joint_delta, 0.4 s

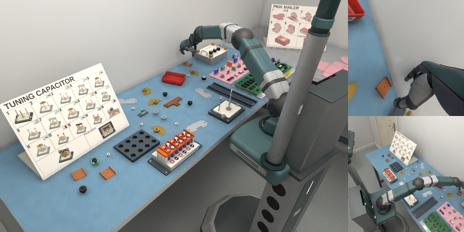R joints 10 55 55 23 -44, 835 -148 73, 20 -46 -87, 92 40 0, 35, tips 15 13 125, 15 81 126, 6 43 74. Torso joints 564. Base. Camera -393 882 797, 63 -48 -60, -59 -81 3

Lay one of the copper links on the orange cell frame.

R500509510479500501t500500500i500500500m500500500 B500500500
